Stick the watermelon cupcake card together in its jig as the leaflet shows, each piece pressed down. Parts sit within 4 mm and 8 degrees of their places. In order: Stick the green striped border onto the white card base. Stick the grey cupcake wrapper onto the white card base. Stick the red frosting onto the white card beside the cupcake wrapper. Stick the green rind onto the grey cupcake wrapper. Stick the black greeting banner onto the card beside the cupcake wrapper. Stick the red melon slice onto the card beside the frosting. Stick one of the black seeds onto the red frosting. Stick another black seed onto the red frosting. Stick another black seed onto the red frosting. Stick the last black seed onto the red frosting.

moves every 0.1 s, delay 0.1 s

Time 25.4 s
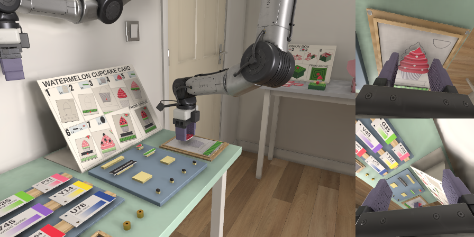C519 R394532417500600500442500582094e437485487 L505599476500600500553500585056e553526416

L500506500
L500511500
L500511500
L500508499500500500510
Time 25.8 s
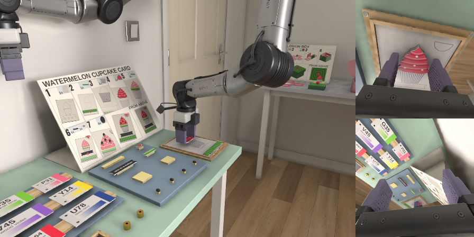C519 R394532417500600500442500582094e437485487 L505602477500600500553500585056e553526417

L500505499500500500508
hold
hold
hold
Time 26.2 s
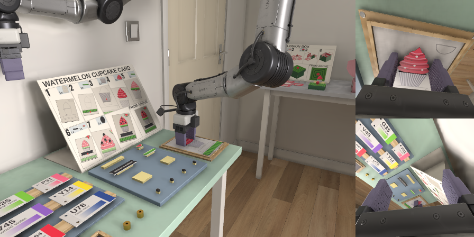C519 R394532417500600500442500582094e437485487 L505604476500600500553500585063e553526418

hold
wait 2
L501496500
L501493500500500500460
L500494500
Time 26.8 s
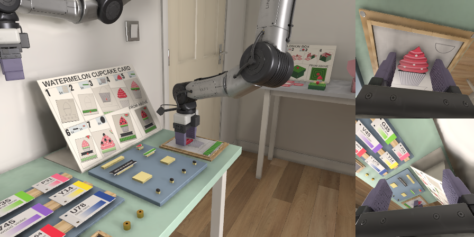C519 R394532417500600500442500582094e437485487 L506603476500600500553500585064e553526418

hold
hold
hold
hold
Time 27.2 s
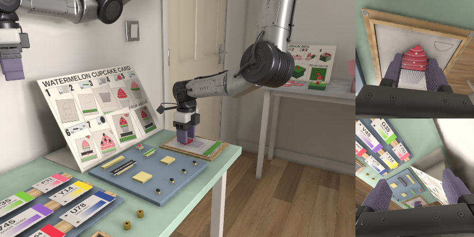C519 R394532417500600500442500582094e437485487 L506602476500600500553500585040e553526417

hold
hold
L500501500
L500503500
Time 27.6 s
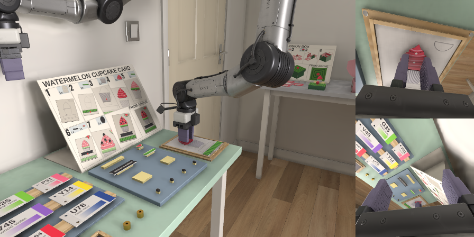C519 R394532417500600500442500582094e437485487 L506602476500600500553500585024e553526417

L500505500
L500505500
L500503500
L500502500
L500501500
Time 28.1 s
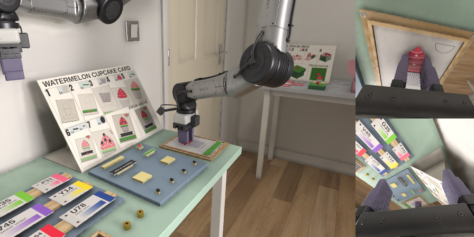C519 R394532417500600500442500582094e437485487 L505603476500600500553500585024e553526418

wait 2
L500497500
L500492499500499500506e498498495
L497487497500492500500
L493484494500484500500
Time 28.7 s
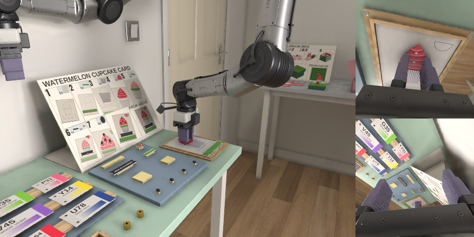C519 R394532417500600500442500582094e437485487 L505601476500600500551500586024e553526417

L487484489500475500500
L479485482500468500500
L474488476500464500500
L471490475500462500500
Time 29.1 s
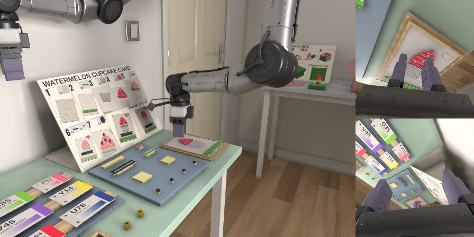C519 R394532417500600500442500582094e437485487 L498594470500600500512500599030e556526416

L471494474500461500500e496502506
L470496474499461500500e493502507
L469498473499461500500e492502510
L471501475500463500500e491502512
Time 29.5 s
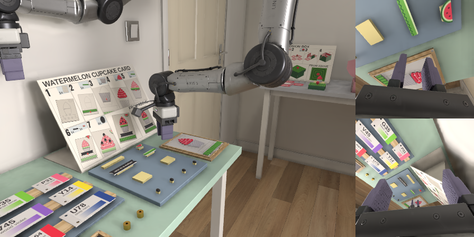C519 R394532417500600500442500582094e437485487 L484592457500600500448500586030e554527420

L476504479500468500500e490501511
L481506483500474500500
L488507490499483501500
L494506495499490501500
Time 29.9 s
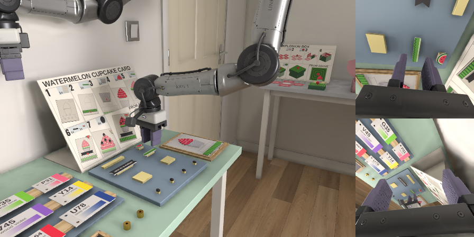C519 R394532417500600500442500582094e437485487 L476594450501600501420500560030e551527424

hold
L500501500500499500500
hold
hold
hold
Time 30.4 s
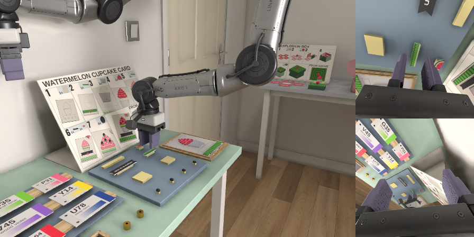C519 R394532417500600500442500582094e437485487 L475595449500600500417500555030e550527425

L500507499
L501513499500501500500
L500513500
L500510500500500500494
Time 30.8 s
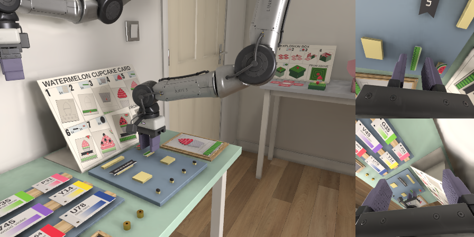C519 R394532417500600500442500582094e437485487 L475599449500600500417500556030e549528426

L500507500
L500504500500500500470
hold
hold
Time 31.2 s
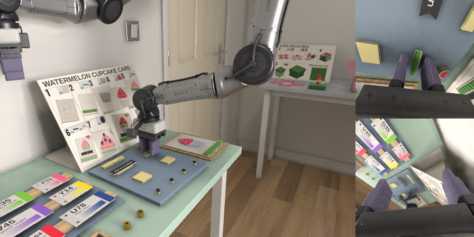C519 R394532417500600500442500582094e437485487 L475601449500600500417500556023e549528427

hold
hold
hold
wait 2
L502494501
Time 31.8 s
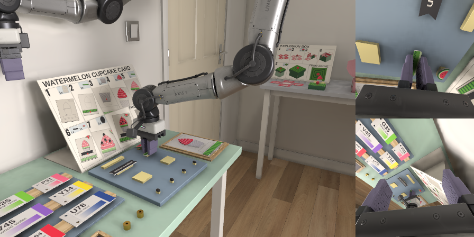C519 R394532417500600500442500582094e437485487 L475601449500600500417500556011e549528427

L505488503
L514483509
L525482516500499500500
L538486524e534504502
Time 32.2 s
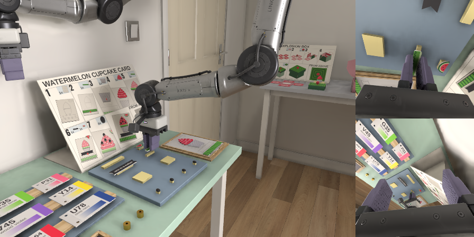C519 R394532417500600500442500582094e437485487 L478596451500600500417500556011e552528426

L547492530500499500500e539503505
L551498532500498500500e541501509
L551504532e540500512
L543509527500499500500e532499512
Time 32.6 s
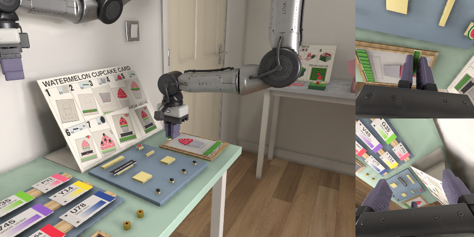C519 R394532417500600500442500582094e437485487 L496592463500600500416500554011e569529428

L532512520500499500500e523499510
L519512513e512499507
L510510506
L503506502
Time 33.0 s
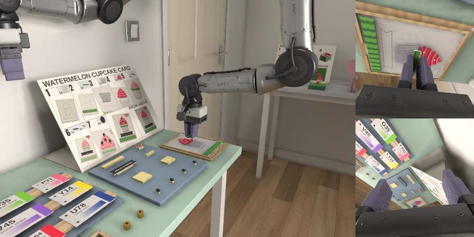C519 R395532417500600500442500582094e437485487 L511597472500600500415500553011e580529433

hold
hold
L500499500500499500500
hold
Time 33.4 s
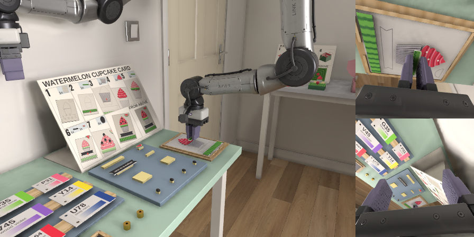C519 R394532417500600500442500582094e437485487 L512598472500600500415500553011e580529433

L500500500
hold
hold
L500506500
L500511500
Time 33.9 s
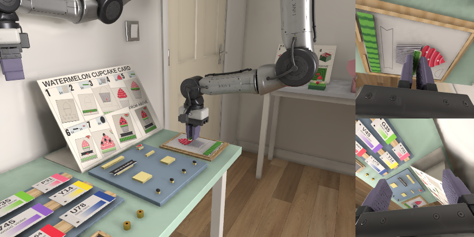C519 R394532417500600500442500582094e437485487 L512598472500600500415500552011e580529433

L499511500
L499509500500500500510
L500505500500500500507
hold
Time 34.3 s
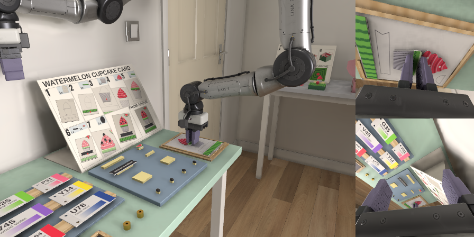C519 R394532417500600500442500582094e437485487 L511603473500600500415500552011e578529434

hold
hold
hold
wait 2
L500496500
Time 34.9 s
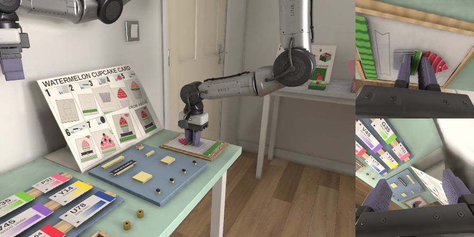C519 R394532417500600500442500582094e437485487 L512603473500600500415500552018e578529435

L500493500500500500482
L500495500
hold
hold
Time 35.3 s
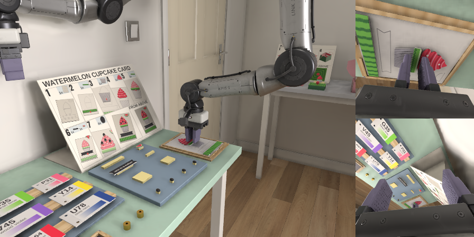C519 R394532417500600500442500582094e437485487 L512601473500600500415500552013e579529434

hold
hold
hold
L500502500
L500505500
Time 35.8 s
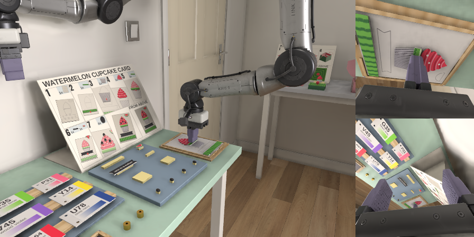C519 R394532417500600500442500582094e437485487 L512601473500600500415500552000e579529434

L500505500
L500503500
hold
L500501500
L500501500
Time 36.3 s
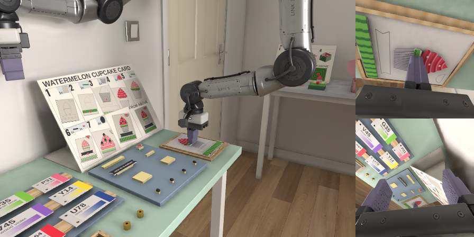C519 R394532417500600500442500582094e437485487 L512602473500600500415500552000e579529435

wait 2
L500497500
L499492498500500500538
L493486493
L484483485
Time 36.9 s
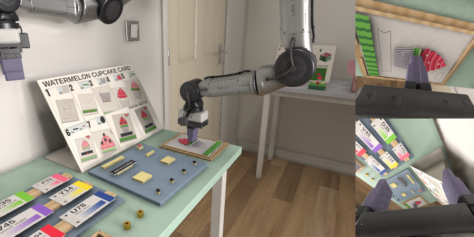C519 R394532417500600500442500582094e437485487 L511600472500600500415500552000e579529434

L471484474500501500500e481500483
L461487466e471500479
L454490459500501500500
L452493458
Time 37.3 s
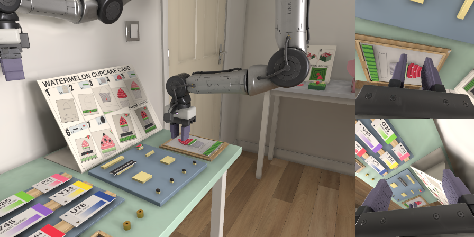C519 R394532417500600500442500582094e437485487 L497593460500600500415500553034e572529428

L451495457500501500500
L450497456
L451499456500501500500e456490483
L453501458e456488484
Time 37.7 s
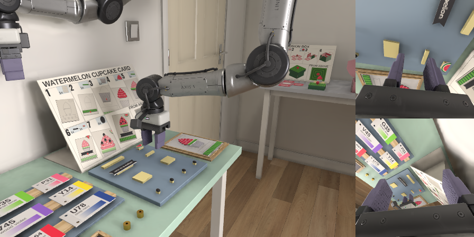C519 R394532417500600500442500582094e437485487 L476592441500600500416500554038e555527421

L459503463500501500500
L468504471
L480506482
L489507490
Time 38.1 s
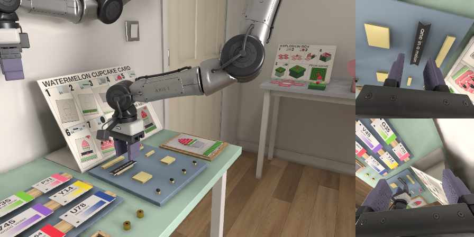C519 R394532417500600500442500582094e437485487 L460593426501600500417500555038e538522416

L496505496
L499501499
hold
hold
hold
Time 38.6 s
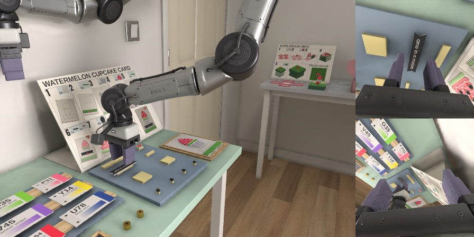C519 R394532417500600500442500582094e437485487 L458595424500600500417500555038e535521416

L500506500
L499512500500501500500
L499513500
L500511500500501500494
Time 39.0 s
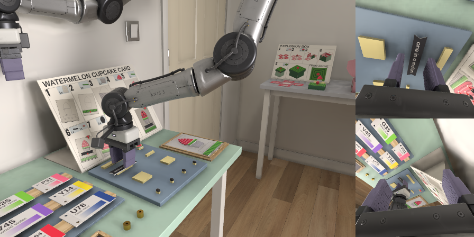C519 R394532417500600500442500582094e437485487 L458598424500600500417500556038e533521417

L500507500
L500504500500500501462
hold
hold
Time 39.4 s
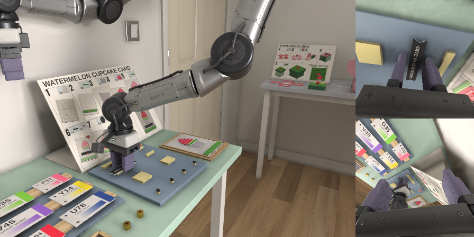C519 R394532417500600500442500582094e437485487 L458601424500600500418500557028e532521418

hold
hold
hold
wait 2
L502494502
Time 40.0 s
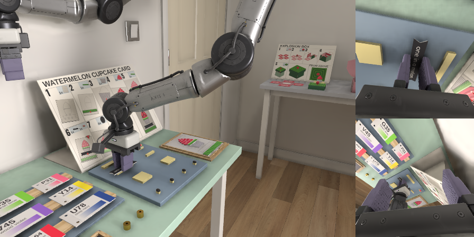C519 R394532417500600500442500582094e437485487 L458601424500600500417500556019e532521418

L507488504
L518486510500499499500
L530486518
L542488527500499500500e544510498
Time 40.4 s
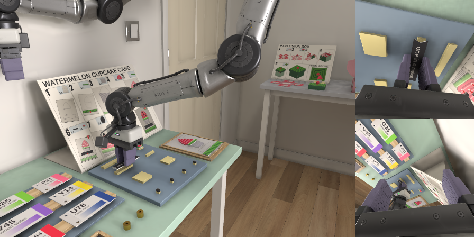C519 R394532417500600500442500582094e437485487 L462597426500600500417500556019e538523417

L551491532e550510500
L556494535500499499500e551508505
L556497536e549506508
L556500536500499500500e548503510
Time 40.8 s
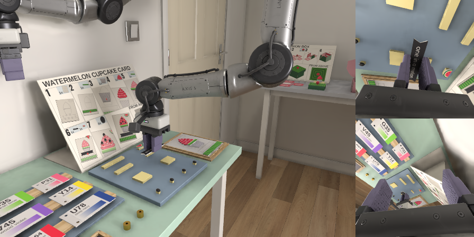C519 R394532417500600500442500582094e437485487 L482592439500600500416500555019e558527417

L557503535500499500500e547501511
L556505535e545498512
L553507534501499500500e541497513
L546509529e534496512
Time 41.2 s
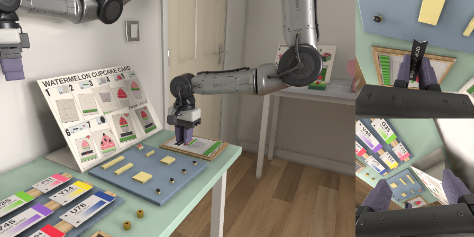C519 R395532417500600500442500582094e437485487 L506593454500600500416500554019e579527422

L536511522500499500500e524496511
L522510514e514498508
L511509508e506499505
L505505503
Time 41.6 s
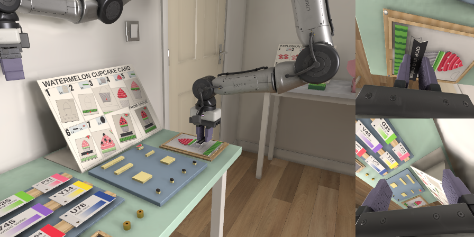C519 R394532417500600500442500582094e437485487 L522597465500600500415500553019e590526427

hold
hold
hold
hold
L499506500
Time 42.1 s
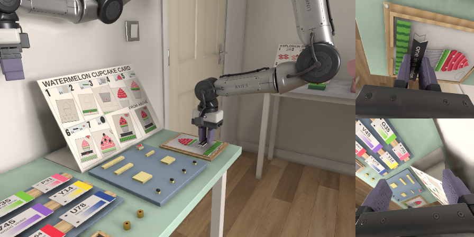C519 R394532417500600500442500582094e437485487 L523598465500600500415500553019e591525427

L499511500
L500511500
L500509500500500500510
L500505500500500500507
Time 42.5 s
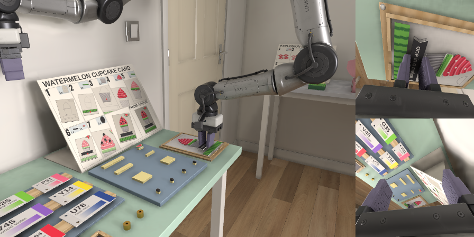C519 R394532417500600500442500582094e437485487 L523602465500600500415500553019e590526428

hold
hold
hold
hold
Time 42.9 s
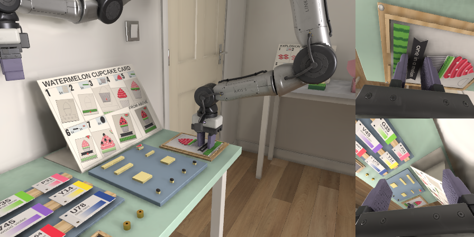C519 R394532417500600500442500582094e437485487 L523603465500600500415500553026e589526428

hold
hold
L500498500
L500496500500500500474
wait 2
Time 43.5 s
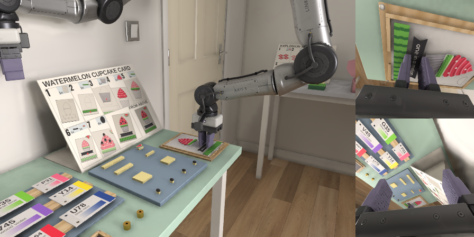C519 R394532417500600500442500582094e437485487 L523602466500600500415500553013e589526428

hold
hold
L500502500
L500505500
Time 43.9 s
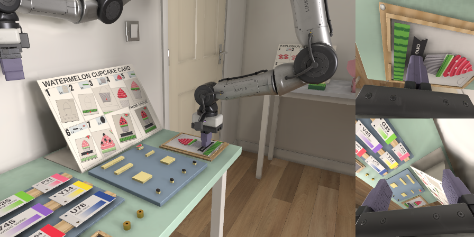C519 R394532417500600500442500582094e437485487 L523602465500600500415500553000e590526428

L500505500
L500503500
L500502500
L500501500
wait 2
L500497500
L499492500500500500534
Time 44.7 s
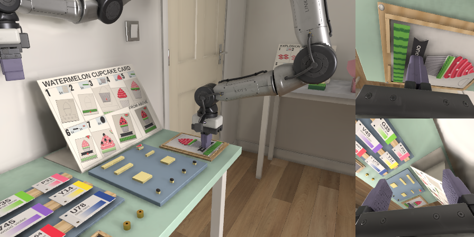C519 R394532417500600500442500582094e437485487 L523603465500600500415500553000e589526429

L493486499
L485483498
L470483497e479505498
L458485497500501500500
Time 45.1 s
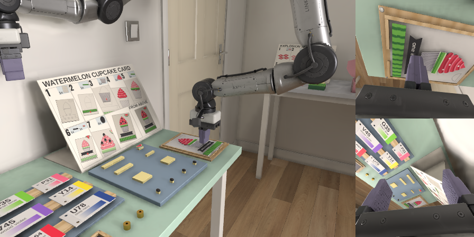C519 R395532417500600500442500582094e437485487 L520598465500600500415500553000e588526428

L450488496
L448491496500501499500
L447494495
L445496495500501500500e451501504
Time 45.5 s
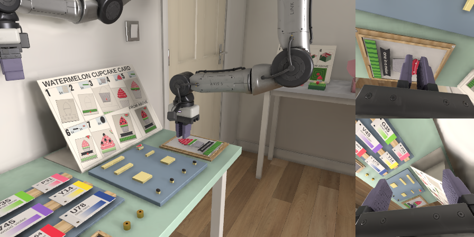C519 R395532417500600500442500582094e437485487 L500593463500600500416500554017e572529429

L446498495e450498504
L447500496e451496506
L455503497500501500500
L465505497
